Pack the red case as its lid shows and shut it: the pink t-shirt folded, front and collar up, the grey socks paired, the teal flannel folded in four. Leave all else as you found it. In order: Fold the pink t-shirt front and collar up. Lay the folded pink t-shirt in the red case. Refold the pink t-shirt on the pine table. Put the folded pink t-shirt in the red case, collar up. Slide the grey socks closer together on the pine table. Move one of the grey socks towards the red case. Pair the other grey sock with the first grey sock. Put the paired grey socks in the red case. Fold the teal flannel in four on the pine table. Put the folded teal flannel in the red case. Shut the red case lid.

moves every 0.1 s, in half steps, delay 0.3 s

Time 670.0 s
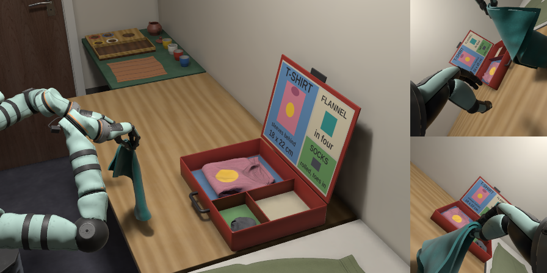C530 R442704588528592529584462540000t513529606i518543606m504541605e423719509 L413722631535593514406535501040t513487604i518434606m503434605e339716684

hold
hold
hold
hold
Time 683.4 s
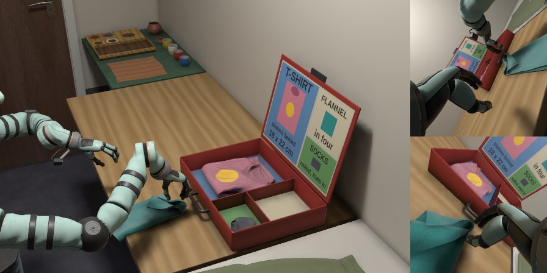C530 R471753594495600500594505535030t513518604i518561605m503561605e420730521 L414744627546587519411545511040t513487604i518434606m503434605e334736682

R487482488504486486500
R477486484504486485500
R468488479504484485500
R463488476502484484500
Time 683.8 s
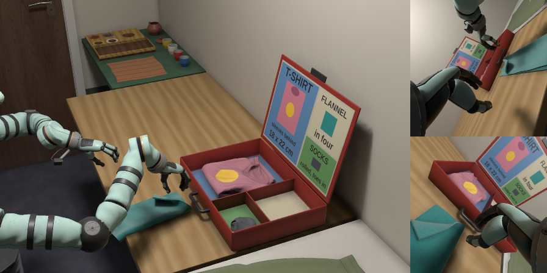C530 R470747593505600501590495543030t513518604i518561605m503561605e421729517 L414744627546587519411545511040t513487604i518434606m503434605e334736682

R457488474502484484500
R453490473504484486500
R451492473504484486500
R453494473504484486500
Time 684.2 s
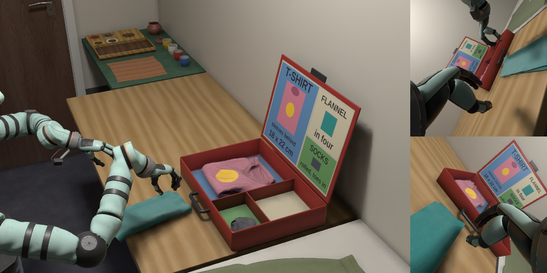C530 R463745588518598505583482553030t513518604i518561605m503561605e420733506 L414744627546587519411545511040t513487604i518434606m503434605e334736682

R455494474503486488500
R461494475501488488500
R466494481501488488500
R474496487503488490500
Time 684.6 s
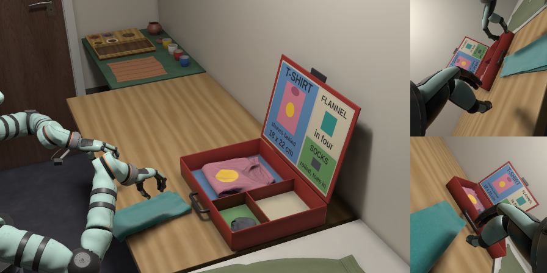C530 R453744582528596510574472562030t513518604i518561605m503561605e417736495 L414744627546587519411545511040t513487604i518434606m503434605e334736682

R484496492502490492500
hold
R497498497
hold
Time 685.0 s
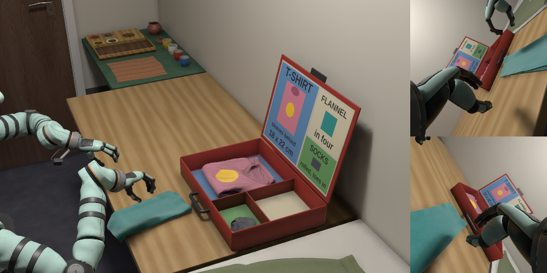C530 R448743580535593514565465567030t513518604i517561605m503561605e415738488 L414744627546587519411545511040t513487604i518434606m503434605e334736682

hold
R498496499 B499499500
B495492500
B488480500
L498494491 B480468499
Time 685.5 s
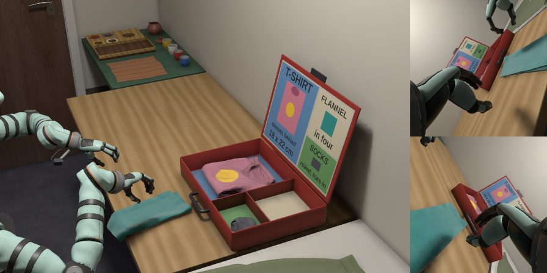C530 R448743579535593514565465568030t513518604i518561605m503561605e415738488 L414744627546587519411545511040t513487604i518434606m503434605e334736682

B476461499
B476461499
B480468499
B487480499
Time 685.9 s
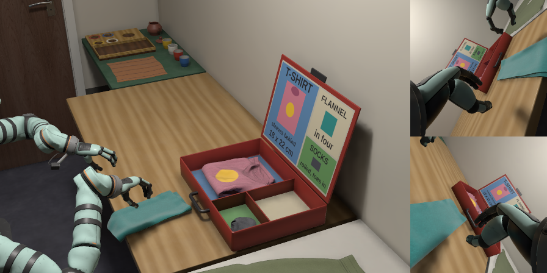C530 R446743567535593514565466567030t513518604i518561605m503561605e412738472 L412745616546587519411545511040t513487604i518434606m503434605e333736667

hold
hold
hold
hold
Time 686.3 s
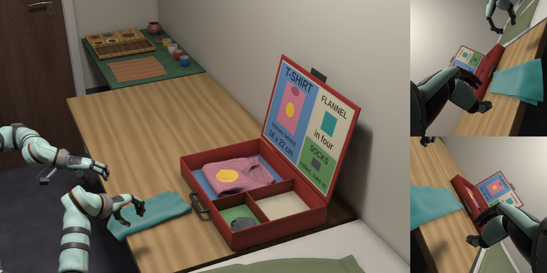C530 R443743552535593514565465567030t513518604i517561605m503561605e411738462 L410744600546586519411545511040t513487604i518434606m503434605e330736657

hold
hold
hold
hold
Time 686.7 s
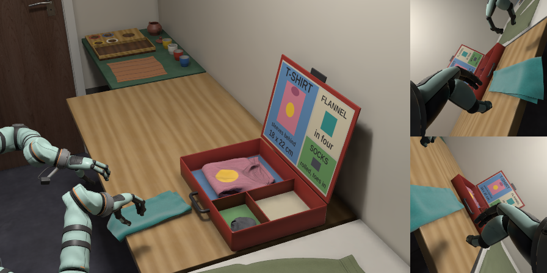C530 R444743553535593514565465567030t513518604i518561605m503561605e410738462 L410745601546587519411545511040t513487604i518434606m503434605e331736657

R486502505502498492500t500495500i500505500m500505500 L499502498502500494500t500505500i500496500m500496500
R473506509505496483500t500489500i500511500m500511500 L498506491504500491500t500510500i500490500m500490500
R459514516506496479500t500484500i500515500m500515500 L497512487507500487500t500514500i500486500m500486500
R449522522507496475500t500484500i500515500m500515500 L496518484508500484500
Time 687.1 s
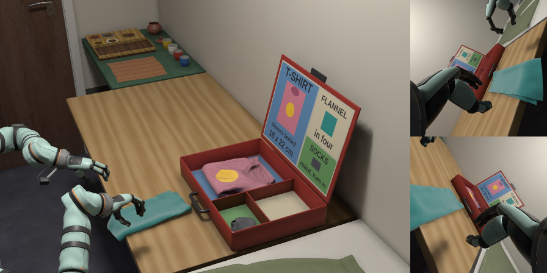C530 R443743553536592514565465567030t513518604i517561605m503561605e410739462 L410745601547586519412546511040t513487604i518434606m503434605e330737656

R442530526507494473500 L496524483506502483500
R437532527509494471500 L497528481506502483500
R442532524509494471500 L497528481509500482500
R454532519507496473500 L497528481509500482500
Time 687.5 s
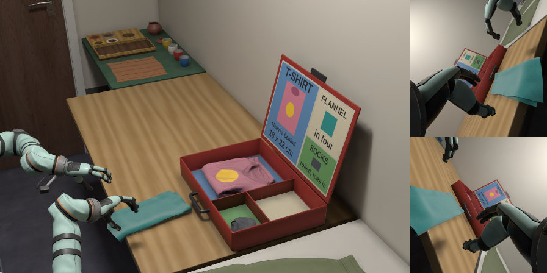C530 R434748557550584520555451567064t513501604i518578605m503578605e406749464 L410748599556580523417554514067t513500604i518420606m503420605e329744654

R464534513508496477500 L495532480506500483500
R471536509507498481500e477526494 L492536481506500483500e487528486
R476540506507500481500e479524494 L490538481509500482500e487528488
R478542505509500482500e475526493 L487542478507500481500e486532484
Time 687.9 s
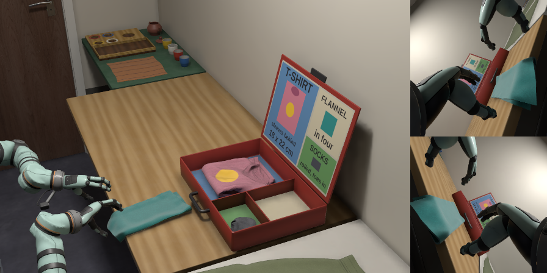C530 R424755563566571527541437566070t513498604i518581605m503581605e399760465 L410755595566570527425564518070t513502604i518420606m503419605e327753650

R480540505506500483500e476524496 L487542480506500483500
R483536504506500483500e480518497 L488536482506500483500
R487528503506500485500 L491526487505500487500
R491516502505500489500 L494516492505500489500
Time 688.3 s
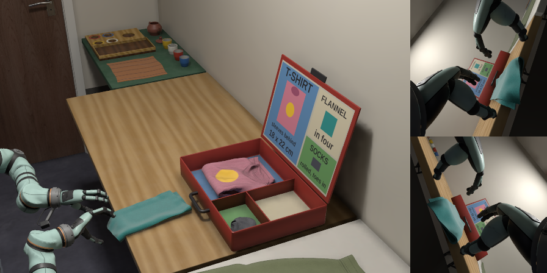C530 R419764564574559531532428562070t513498604i518581605m503581605e393766464 L408764590575559531434572521070t513502604i518420606m503419605e324760647

R496508501 L495508495
R498500499501500498500
hold
hold
